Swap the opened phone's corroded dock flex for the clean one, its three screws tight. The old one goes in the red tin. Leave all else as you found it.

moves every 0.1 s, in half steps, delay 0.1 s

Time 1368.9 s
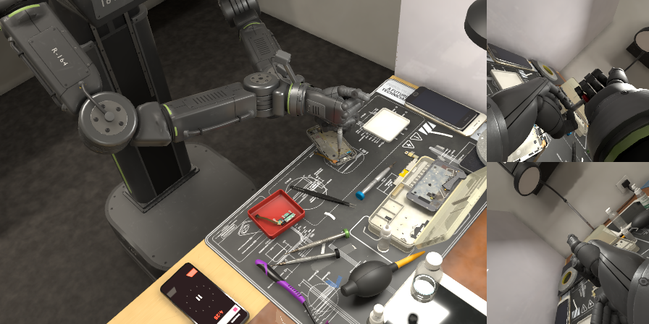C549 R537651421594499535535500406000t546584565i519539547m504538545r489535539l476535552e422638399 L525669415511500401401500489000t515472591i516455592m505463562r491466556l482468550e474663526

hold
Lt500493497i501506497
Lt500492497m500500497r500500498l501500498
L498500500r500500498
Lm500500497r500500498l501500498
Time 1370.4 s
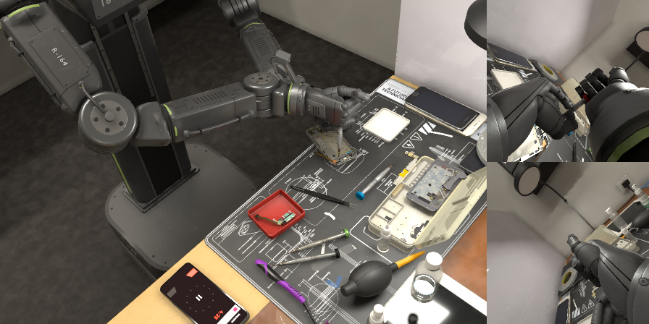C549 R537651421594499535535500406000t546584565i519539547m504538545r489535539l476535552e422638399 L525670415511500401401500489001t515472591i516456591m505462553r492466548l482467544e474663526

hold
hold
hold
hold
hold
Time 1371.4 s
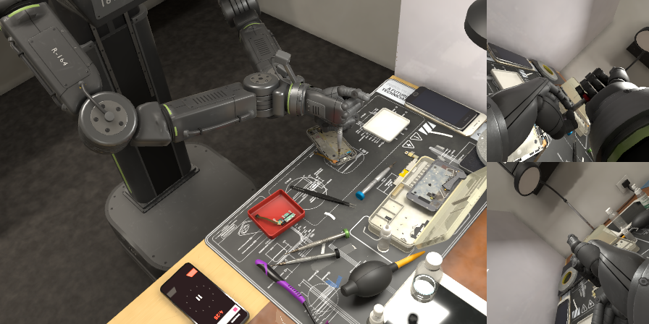C549 R537651421594499535535500406000t546584565i519539547m504538545r489535539l476535552e422638399 L525670415511500401401500489000t515472591i516456591m505462553r492465548l482466543e474663526

hold
hold
hold
hold
hold
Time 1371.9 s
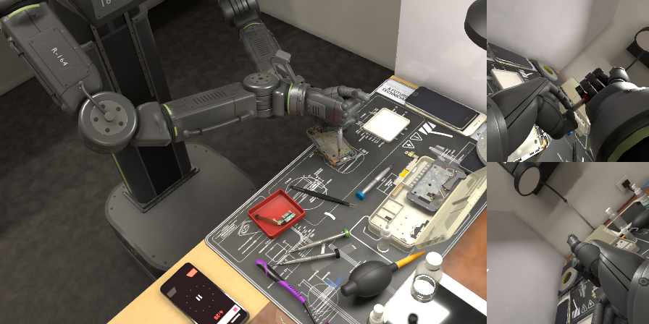C549 R537651421594499535535500406000t546584565i519539547m504538545r489535539l476535552e422638399 L525670415511500401401500489000t515472591i516456591m505462553r492465548l482466543e474663526

hold
Ri500501498m500501498r500501498
Rt501500501i500501500m500501500r500500501l500501499
Rt503499501i500500507m500501511r501500513l499502502
Rt505498501i500505517m500506523r501506525l499503504
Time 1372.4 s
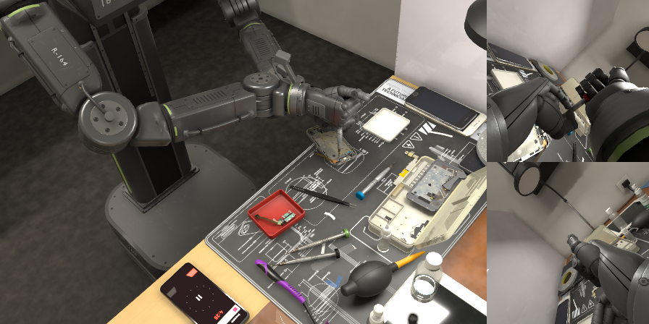C549 R537651421594499535535500406000t546584565i519539547m504537545r489535539l476535552e422638399 L525670415511500401401500489001t515472591i516455591m505462553r492465548l482466543e474663526

Rt506498501i499505518m500509521r501507524l499504505
Rt505498501i499507513m500507515r500507515l500504504
Rt504498501i500504507m500504507r500503506l500503503 L498500498
Ri501503503m500502504r499503503
hold
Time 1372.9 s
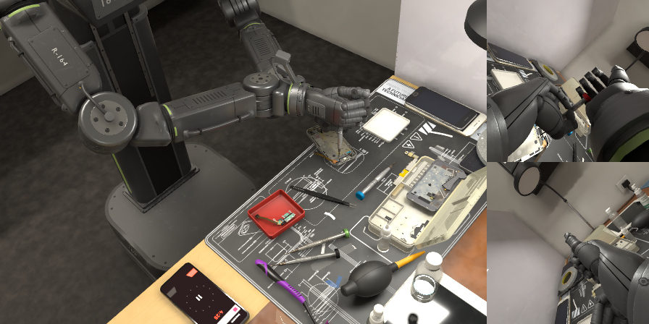C549 R537651421594499535535500406000t553581567i518545566m504545569r490541565l476540558e422638399 L525670415511500401401500489001t515472591i516455592m505462553r492465548l482466543e474663526

hold
Rr500501501
Ri501500500m499501501
hold
Ri501500500m498500500
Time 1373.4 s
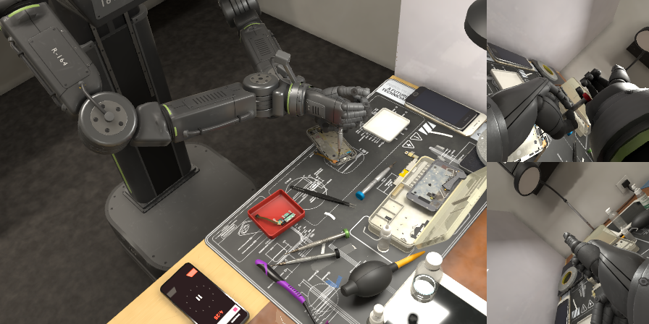C549 R537651421594499535535500406000t554580567i519545567m504546571r489543567l476541559e422638399 L525670415511500401401500489001t515472591i516455592m505462553r492465548l482466543e474663526

hold
hold
R498496502i501501501m498499499
R496494504i502501501
R496492504m497499499
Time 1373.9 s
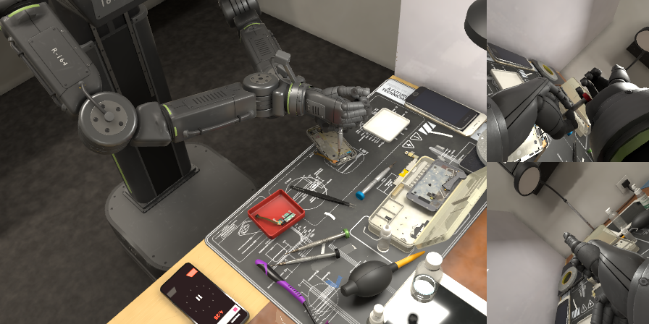C549 R537651421594499535535500406000t554580567i520543566m504546571r489544567l476541559e422638399 L525670415511500401401500489001t515472591i516455592m505462553r492465548l482466543e474663526

R494490505500500502500
R496492504i502502501
Ri503502501m497500499l500500499
Rm497500499
Rm496500499
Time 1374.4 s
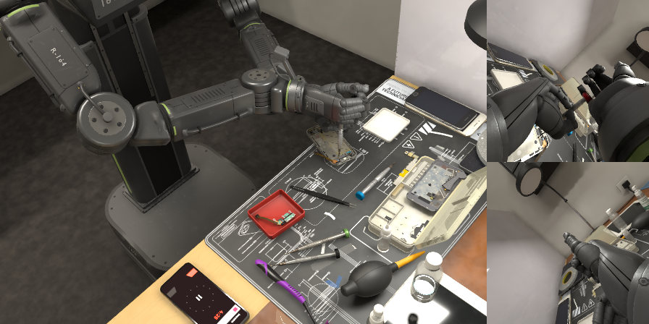C549 R536650422594500535535500406000t554580567i520540564m503543570r489544567l476541559e422638399 L525670415511500401401500489000t515472591i516455592m505462553r492465548l482466543e474663526

hold
hold
hold
Rm496501500
hold
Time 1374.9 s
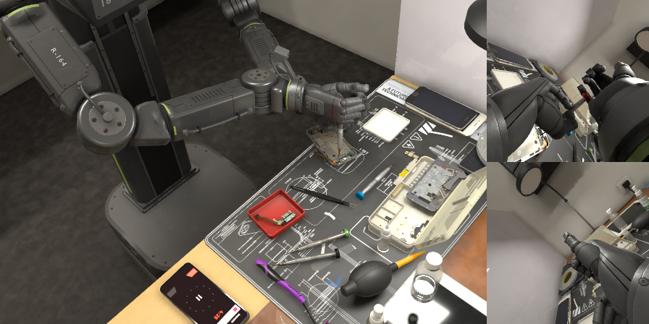C549 R537650422594500535535500406000t554580567i521539563m503542569r489544567l476541558e422638399 L525670415511500401401500489000t515472591i516455592m505462553r492465548l482466543e474663526

hold
hold
hold
Ri505502493m495498489r500495490
Ri503502493m496498489
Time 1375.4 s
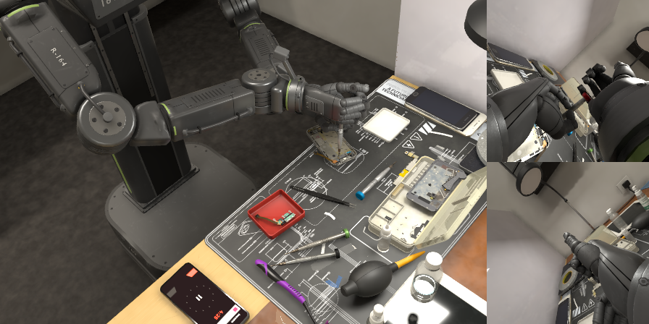C549 R537650422594500535535500406000t554580567i521539563m503542569r489544567l476541558e422638399 L525670415511500401401500489000t515472591i516455592m505462553r492465548l482466543e474663526

Ri502502495m498499491r501496490 Lt499493497i501507496r500499499l500499500
Ri500500501m500500501r501500500
Rt499501500i499500500m501500500r501500500
Rt497501500m501500499r500500499
Rt496502499m501500498r500500499l500500499
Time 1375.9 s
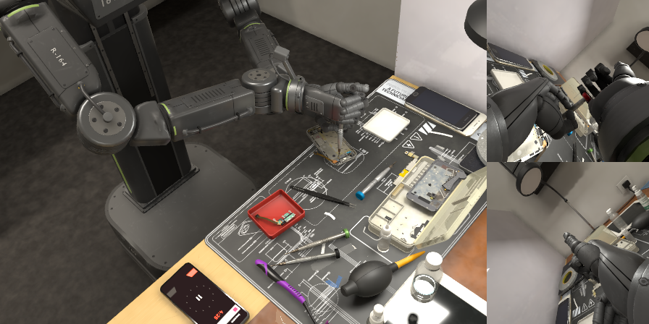C549 R537650422594500535535500406000t554580567i522538555m502540562r490539559l476541558e422638399 L525670415511500401401500489001t515472591i516455592m505462553r492464547l481465543e474663526

Ri499501499m501500498r499500499
Rt496502499m501500498r500500499
Rt496502499i499500498m501500497r500500498l500500499
Ri499500498r500500498
Ri499500498m500500497r500500498
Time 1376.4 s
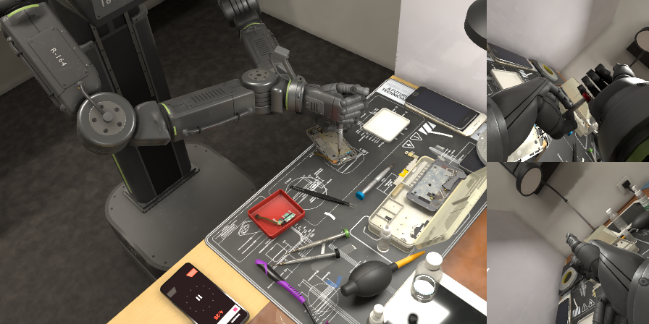C549 R537650422594500535535500406000t548583566i520539553m503540558r490539556l476541557e422638399 L525670415511500401401500489000t514472591i516455592m505462553r492464547l481465543e474663526

Ri499501498m501500497r500500498
Rt499500500i500501498r500500498
Ri500501498m501500498r500500498l500500499
Ri500501498m500500498r500500498
Ri500501498m500500498r500500498
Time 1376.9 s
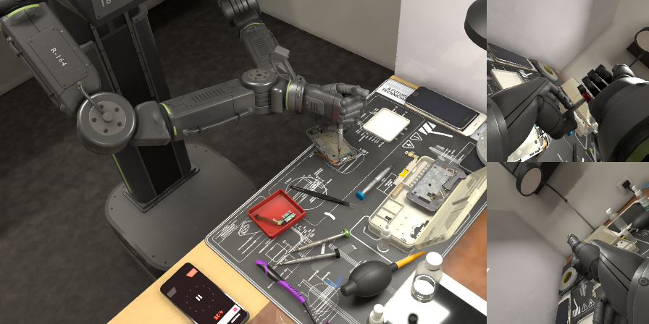C549 R537650422594500535535500406000t546584565i519540550m504540554r490539553l476541557e422638399 L525670415511500401401500489001t514472591i516455592m505462553r492464547l481465543e474663526

Rm500501498r500500498
Ri500501498m500501498
Ri500501498m500501498r500500498
hold
Rm500501497r500500498
hold
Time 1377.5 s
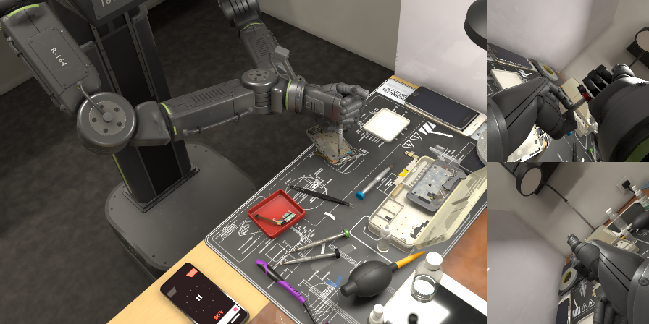C549 R537650422594500535535500406000t546584565i519539548m504541552r490539550l476541557e422638399 L525670415511500401401500489001t515472591i516455592m505462553r492464547l481465543e474663526

Rr500500498
Rm500501497
hold
Rm500501497r500501498
hold
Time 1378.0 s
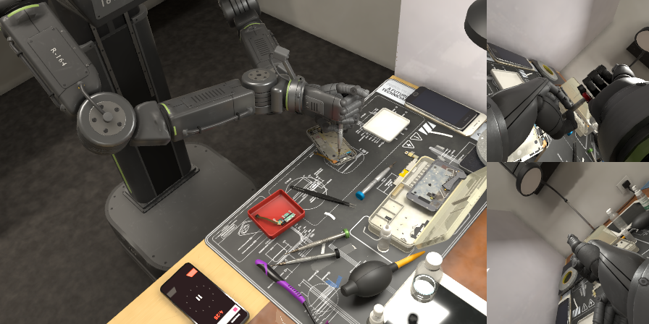C549 R537650422594500535535500406000t546584565i519539548m504539549r490538548l476541557e422638399 L525670415511500401401500489001t515472591i516455592m505462553r492464547l481465543e474663526

Rm500501497
R498500500r499501498
hold
Rm500501497
R498500500r500501498
hold
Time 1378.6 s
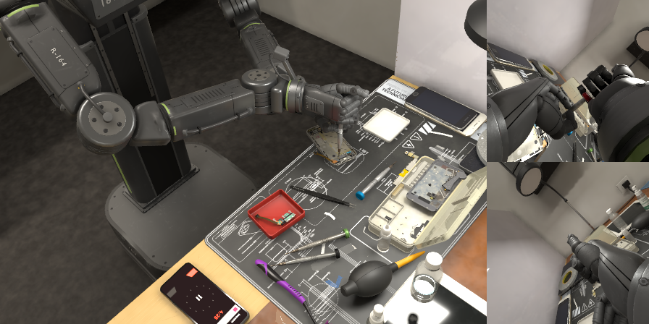C549 R536650422594500535535500406000t546584565i519539548m505538547r489538547l476541557e422638399 L525670415511500401401500489001t514472591i516455592m505462553r492464547l481465543e474663526

Rm500501498
Rr500501498
hold
hold
Rr500501498 L498502500500508500500
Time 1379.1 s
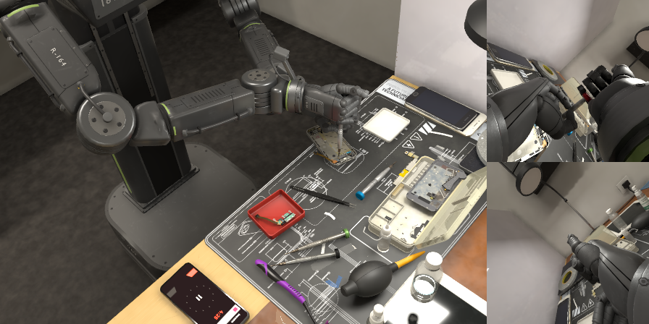C549 R536650422594500535535500406000t546584565i519539548m505538545r490537546l476541557e422638399 L525670415511500401401500489001t514472591i516455592m505462553r492464547l481465543e474663526

L500502500500516500500
Rr500501498 L500502500500522500500
Rr500501498 L500502500500522500500
L498502500500516500500
Rr500501498 L498502500
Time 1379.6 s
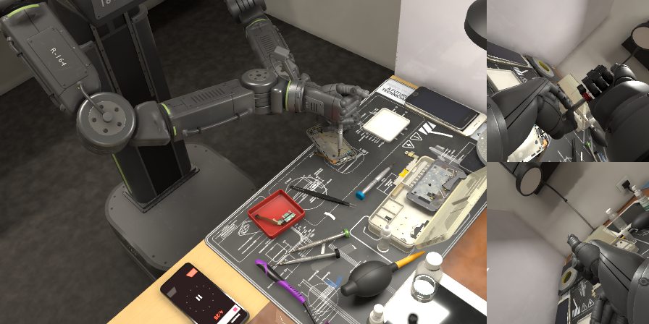C549 R536650422594500535535500406000t546584565i519539548m505538545r490537544l476541557e422638399 L525670415500500400400500500001t515472591i516455592m505462553r492464547l481465543e479662528

hold
Rr500501498
hold
Rr500501498
hold
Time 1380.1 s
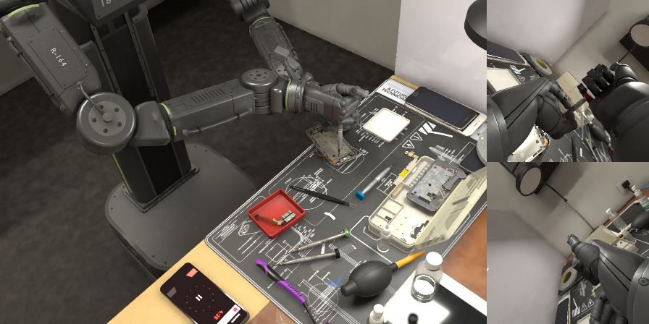C549 R536650422594500535535500406000t546584565i519539548m505538545r490536542l476541557e422638399 L525670415497500400400500503000t514471591i516455592m505462553r492464547l481465543e480662529

Rr500501498
hold
hold
Rr500501498 L498500498500508498500
L500500498500516498500
